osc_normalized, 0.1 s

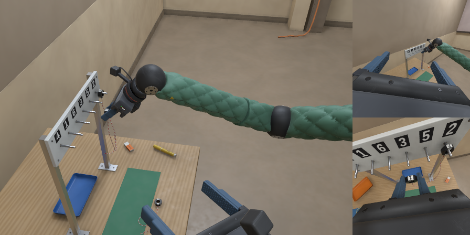R 1027 -297 432, 72 5 -69, 7 -100 0, 29. L 681 143 669, 80 -60 -7, -60 -76 -26, 110. Camera 618 431 1077, 19 -75 -63, -97 -25 0

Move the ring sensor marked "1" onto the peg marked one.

[-0.004, 0.144, 0.000, 0.000, 0.000, 0.000, 0.58, 0.000, 0.007, -0.001, 0.000, 0.000, 0.000, -1.00]
